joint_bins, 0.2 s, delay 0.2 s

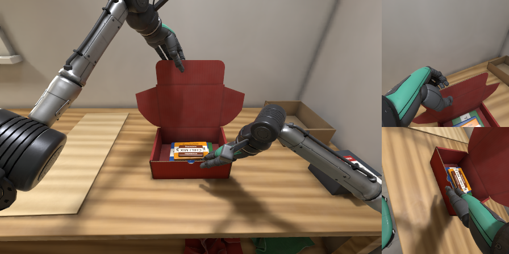R joints 54 42 -46 116 58 -91 18, 456 -119 913, -19 -15 -97, 78 58 -25, 30, tips 55 104 75, 27 144 96, 4 154 102, -18 145 98, -40 123 85. L joints 89 8 -36 61 45 -81 40, 689 13 1167, 7 -42 -91, -100 2 -8, 28, tips 15 -25 124, 21 -68 125, 4 -68 125, -12 -67 122, -28 -71 110. Torso joints 241. Base. Head -1 27. Camera 149 -2 1310, 82 -2 -57, -3 -100 0

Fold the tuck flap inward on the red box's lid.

128 128 128 128 128 128 128 78 128 128 128 128 128 128 128 128 128 128 128 128 128 128 128 128 128 128 128 128 128 128 42 128 126 128 128 130 128 128 130 128 128 131 128 128 131 128 128 128 128 128 128 128
